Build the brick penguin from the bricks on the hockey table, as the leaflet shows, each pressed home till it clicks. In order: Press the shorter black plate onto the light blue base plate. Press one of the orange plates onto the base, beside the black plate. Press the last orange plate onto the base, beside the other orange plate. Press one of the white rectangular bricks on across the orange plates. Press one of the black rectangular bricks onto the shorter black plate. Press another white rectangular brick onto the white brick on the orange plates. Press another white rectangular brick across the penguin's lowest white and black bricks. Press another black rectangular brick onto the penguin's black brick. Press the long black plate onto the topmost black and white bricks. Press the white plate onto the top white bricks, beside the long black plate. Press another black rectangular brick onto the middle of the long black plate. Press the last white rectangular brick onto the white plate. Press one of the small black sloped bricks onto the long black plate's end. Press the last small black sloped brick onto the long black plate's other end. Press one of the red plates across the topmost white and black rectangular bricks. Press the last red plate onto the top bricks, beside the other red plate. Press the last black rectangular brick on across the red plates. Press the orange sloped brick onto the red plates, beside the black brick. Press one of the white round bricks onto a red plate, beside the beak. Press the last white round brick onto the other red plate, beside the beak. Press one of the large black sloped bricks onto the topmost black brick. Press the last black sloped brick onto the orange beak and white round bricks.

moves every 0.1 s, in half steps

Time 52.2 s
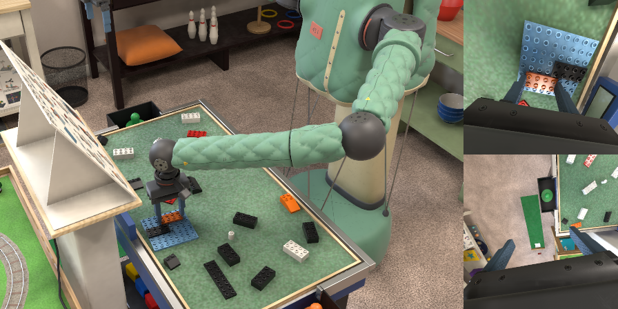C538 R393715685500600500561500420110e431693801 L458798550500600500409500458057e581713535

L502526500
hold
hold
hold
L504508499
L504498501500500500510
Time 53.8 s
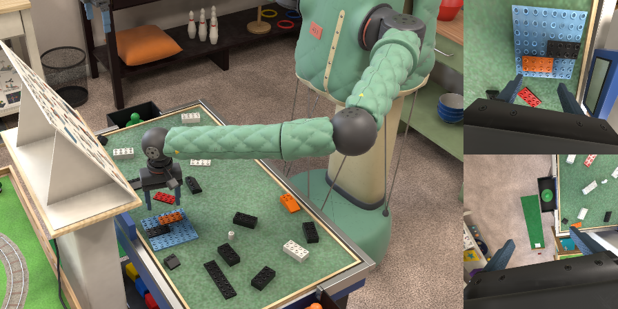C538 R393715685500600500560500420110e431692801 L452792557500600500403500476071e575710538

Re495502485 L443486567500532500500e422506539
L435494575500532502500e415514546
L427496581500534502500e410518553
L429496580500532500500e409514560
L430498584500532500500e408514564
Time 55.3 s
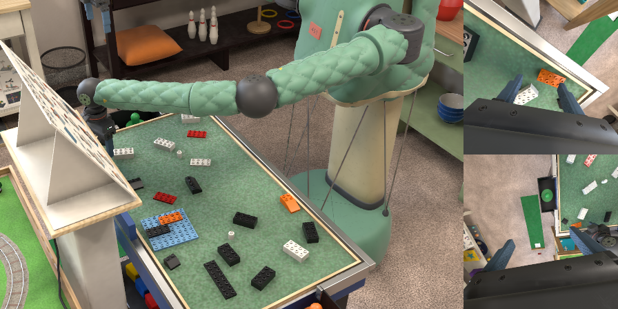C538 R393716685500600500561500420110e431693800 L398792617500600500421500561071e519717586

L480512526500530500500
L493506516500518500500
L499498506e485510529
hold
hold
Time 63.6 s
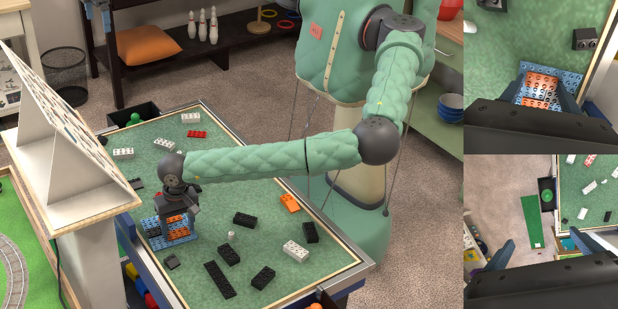C538 R393715685500600500560500420110e431693801 L465798535500600500409500458066e589714532

L508486499e486494503
L516480497500496500500e496490499
L526476495500492500500e509498496
L541478492500492500500e525498493
L555484490500492500480
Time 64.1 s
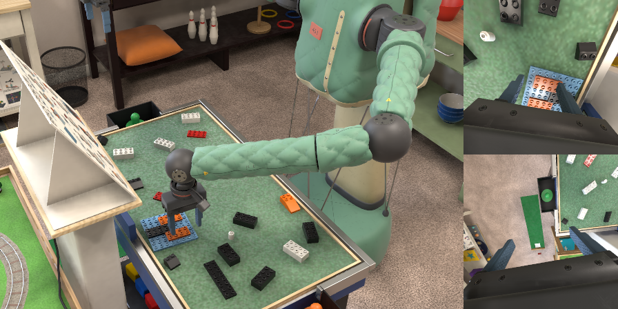C538 R393716685500600500561500420110e431693801 L472793534500600500412499453066e595710531

L571486487500490500500
L583490485500490500500
L590492483502490500500
L596492482502490500500e573500488
L598492482500490500500e580494491
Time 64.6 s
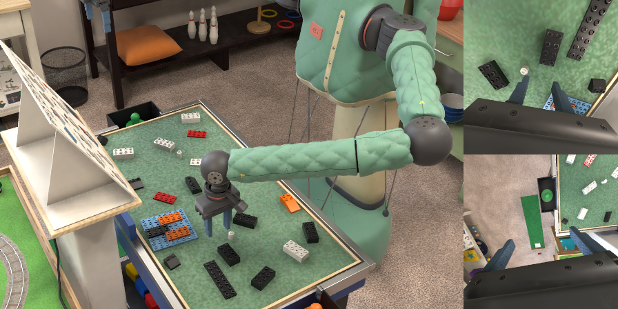C538 R393715685500600500560500420110e431693801 L492791530500600500416500446046e617709526

L601492483500490500500
L599494484502490498500
L598490482500490498500
L598492482500490500500
L596494482500490500500
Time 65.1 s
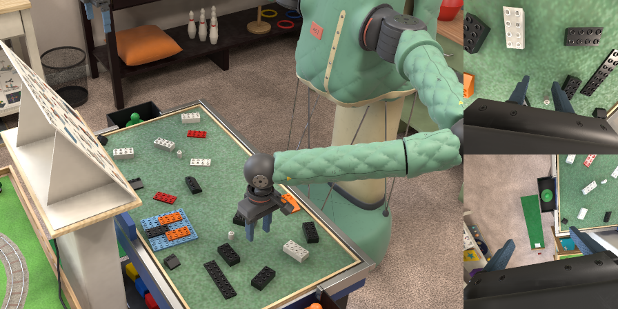C538 R393715684500600500561500420110e431693801 L522789525499600499422499437046e644709526

L595498484502490500500e571504509
L585502486502490500500e563502511
L573506488500490500500e553504511
L559510491500490498500
L544514494500490498500
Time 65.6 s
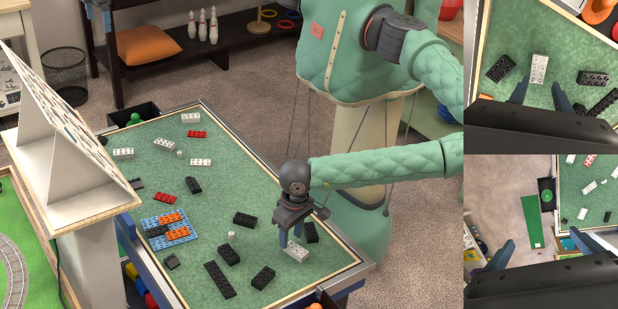C538 R393715684500600500561500420110e431693801 L542792521500600500429500430046e665710530

L534518496500490500500
L520510496500494500500
hold
hold
hold
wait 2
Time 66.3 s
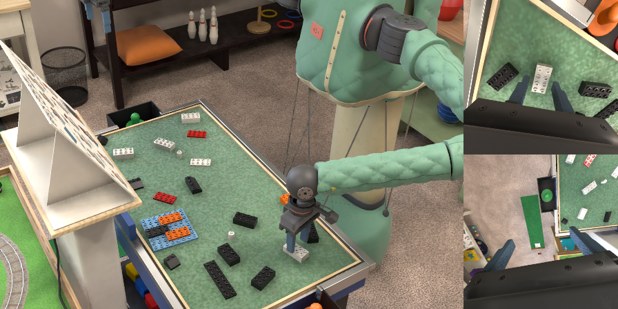C538 R393715684500600500561500420110e431693801 L545794520500600500431500427046e669711531

L499496504
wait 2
L500498502
hold
L500500502
L500510502
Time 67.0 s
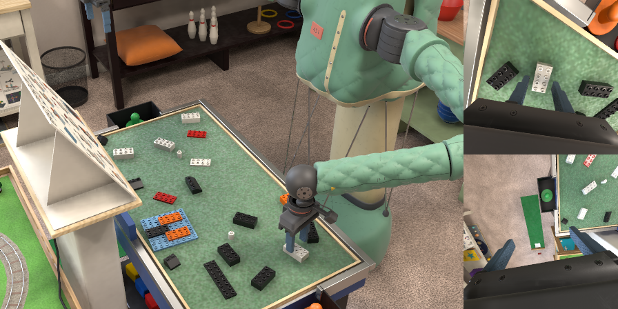C538 R393715684500600500561500420110e431693801 L545794521500600500431500427046e668711531

L498520502
L500524502
L500522500
L500510500
hold
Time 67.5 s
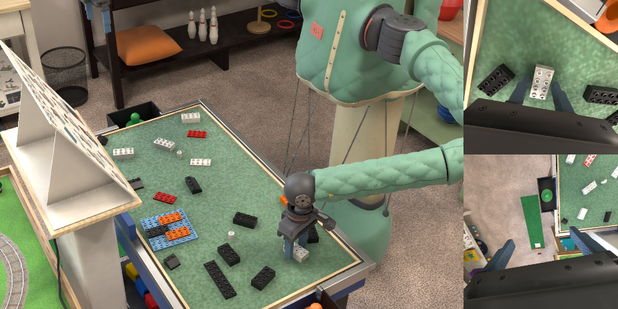C538 R393715684500600500561500420110e431693801 L544800520500600500431500427046e667713530

hold
L502496502500500500460
L502496502500500500460
L500496502500500500460
L500496502500500500460
hold
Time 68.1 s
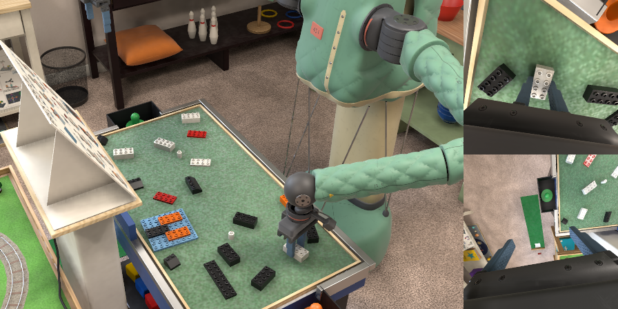C538 R393715684500600500561500420110e431693801 L545800521500600500431500427031e667713530

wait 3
L494490503
L487480505500502500500
L475466509500506500500
L464458513500508500500
Re495502487 L448458518498508500500e441484487
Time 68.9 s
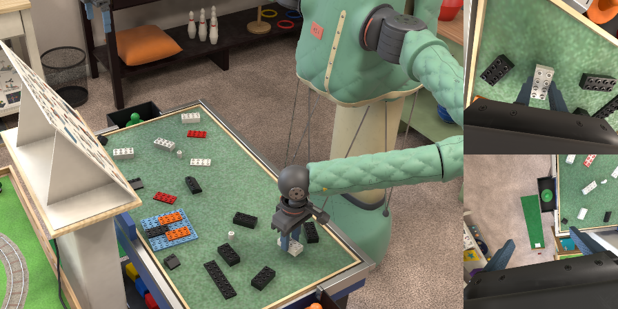C538 R393715684500600500561500420110e431693801 L541795522500600500429500429031e663711529

L437464520498510500500e424482486
L423478522500510500500
L413492526500510500500
L409500527500510500500
L407498527500510500500
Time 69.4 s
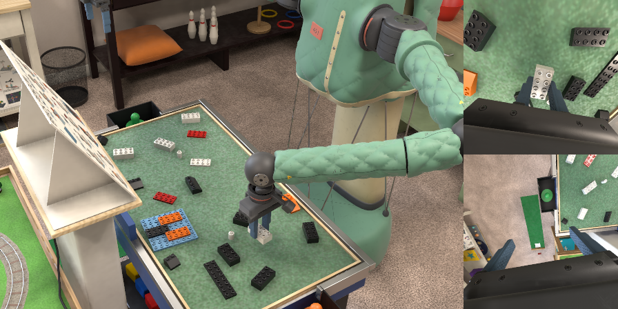C538 R393715684500600500561500420110e431693801 L520790527500600500423500436031e642709526

L405498528500510502500e392498498
L405500528498510502500
L407498527498510500500
L405500528500510500500
L407502527500508502500e393508514
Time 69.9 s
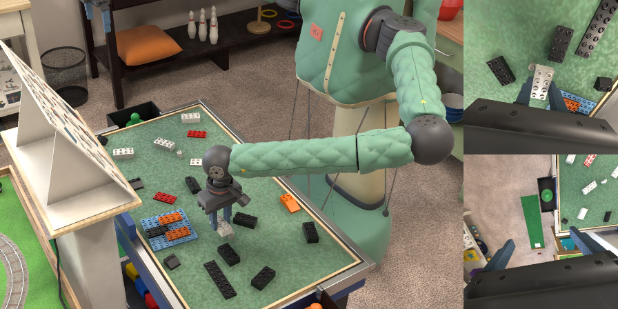C538 R393715684500600500561500420110e431693801 L494790534501600500417500444031e615709527

L407502527500508502500e391510518
L413500524498510502500e396510521
L423502522498510502500e409510523
L432502519500510502500
L446502514500510500500
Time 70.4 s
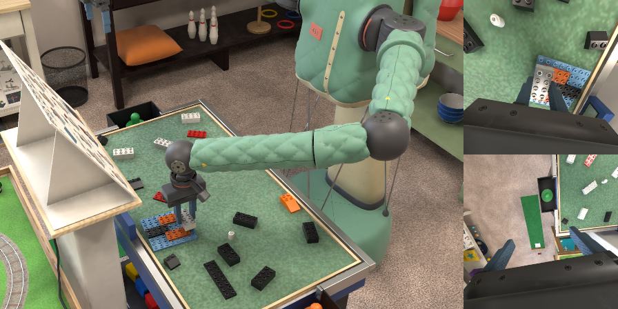C538 R393716685500600500561500420110e431693801 L470792541500600500413500451031e592709531

L461506511500510500500
L473506509498508502500
L487506505
L496506501500502500500
L500506500
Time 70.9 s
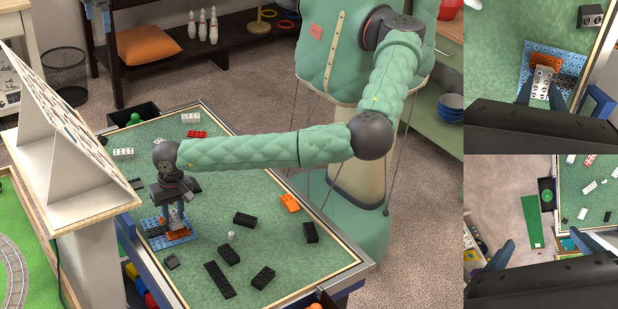C538 R393715685500600500561500420110e431693801 L461794543500600500409500458031e585711534

L502504500
L502502500
hold
hold
hold
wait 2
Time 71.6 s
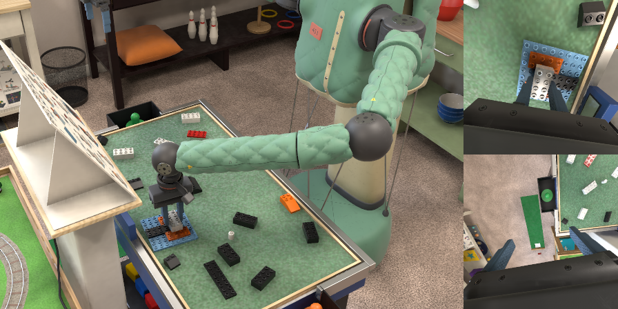C538 R393715685500600500561500420110e431693801 L461795543500600500409500458031e585712534

L506498499
hold
hold
L502496500
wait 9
L502498498
L502500498
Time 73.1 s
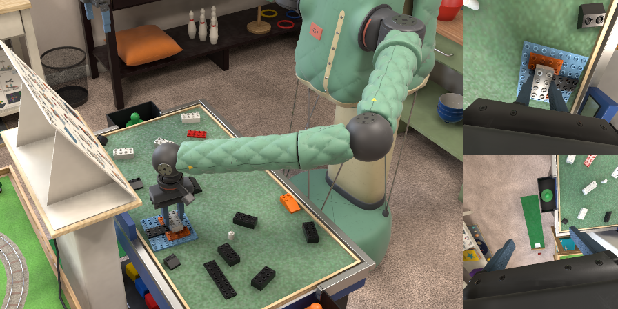C538 R393715685500600500561500420110e431693801 L461796543500600500409500458031e585712534

L502502500
L502508500
L502512500
L502518500
L502522500
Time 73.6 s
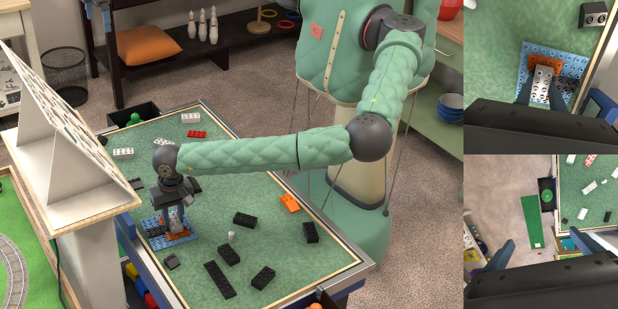C538 R393715685500600500561500420110e431693801 L461797543500600500409500458031e585713534

L502520500
hold
hold
L504508499
L504500499500500500510e487504505
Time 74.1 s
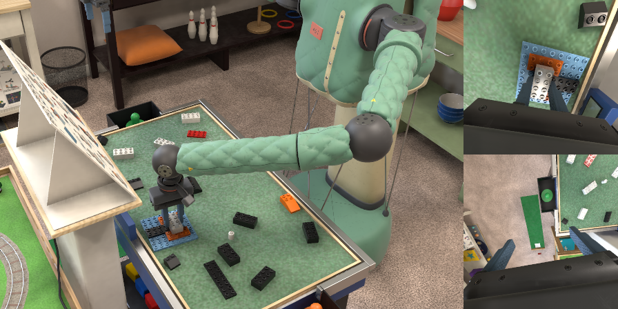C538 R393716684500600500561500420110e431693800 L461797543500600500409500458031e585713534

L504498501e485498505
Re496504491 Le487504505
L502492502
L504494501
L502488500
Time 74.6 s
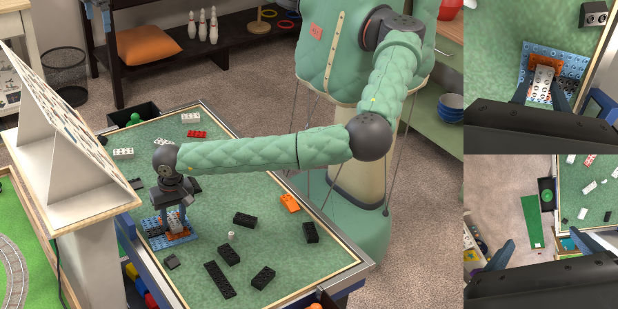C538 R393715685500600500560500420110e431693801 L461797543500600500409500458041e585712534

L504480499
L508468501500496502500
L516458499500490502537
L532458498500482500500
L548464497500472500500
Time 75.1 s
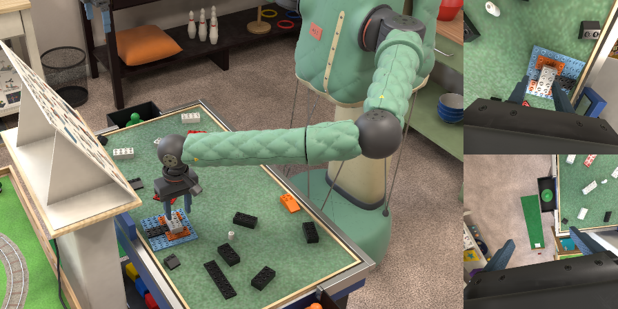C538 R393715685500600500561500420110e431693801 L465789543500600500413499451047e590709532

L562478497500468500500e543488488
L576490494500466500500
L591498495502468500500
L603500495502468500500
L609502494500468500500e585504484
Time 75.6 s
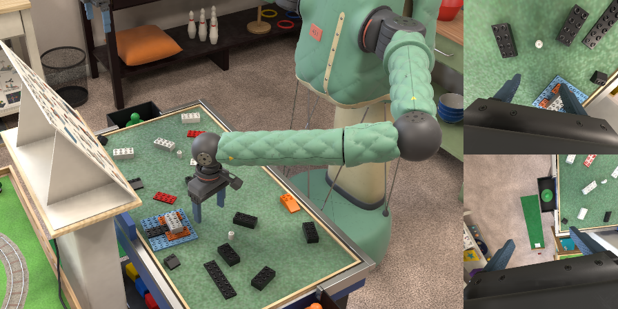C538 R393715684500600500561500420110e431694801 L489786542499600500434499425078e611707527

L611500494500466498500e590498489
L613500495502466498500e594502493
L613504495502468500500e593514497
L609498494500468500500e594506501
L613502495502468498500e593510505
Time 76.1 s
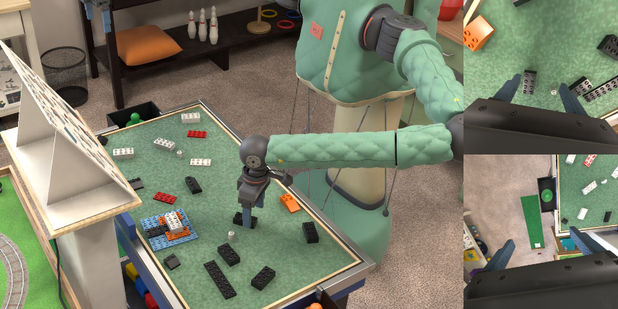C538 R393715684500600500561500420110e431693801 L516787540499600499458499409078e640706526

L609500496502468500500e591510510
Re496504489 L609502494500466500500
L605508495500466500500e589512518
L595512497502468500500
L579510498502468500500
